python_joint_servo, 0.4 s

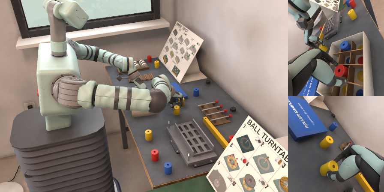R joints 83 36 -84 90 62 -71 96, 573 -30 825, 0 0 -100, 98 19 0, 15, tips 13 19 104, 12 58 105, 5 36 58. L joints 43 56 -47 123 75 -69 30, 425 118 829, 0 0 -100, -56 83 0, 24, tips 12 -14 105, 12 -64 105, 5 -37 56. Torso joints 216. Base. Camera 111 -1150 1648, 21 82 -53, 96 -29 -6
right.servo_j([1.442, 0.633, -1.461, 1.576, 1.083, -1.248, 1.674])
right.gripper.move(0.015)
right.move_thumb(0.013, 0.019, 0.104)
right.move_index(0.012, 0.058, 0.105)
right.move_middle(0.005, 0.036, 0.058)
left.servo_j([0.757, 0.983, -0.827, 2.142, 1.301, -1.200, 0.527])
left.gripper.move(0.024)
left.move_thumb(0.012, -0.014, 0.105)
left.move_index(0.012, -0.064, 0.105)
left.move_middle(0.005, -0.037, 0.056)
torso.move(0.216)
base.move(0.000, 0.000, 0.000)

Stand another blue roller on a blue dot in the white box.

right.servo_j([1.545, 0.679, -1.440, 1.676, 1.221, -1.339, 1.705])
right.gripper.move(0.001)
right.move_thumb(0.013, 0.031, 0.102)
right.move_index(0.014, 0.047, 0.102)
right.move_middle(0.005, 0.036, 0.055)
left.servo_j([0.761, 1.139, -0.751, 2.154, 1.488, -1.145, 0.383])
left.gripper.move(0.025)
left.move_thumb(0.013, -0.012, 0.105)
left.move_index(0.012, -0.066, 0.105)
left.move_middle(0.005, -0.037, 0.062)
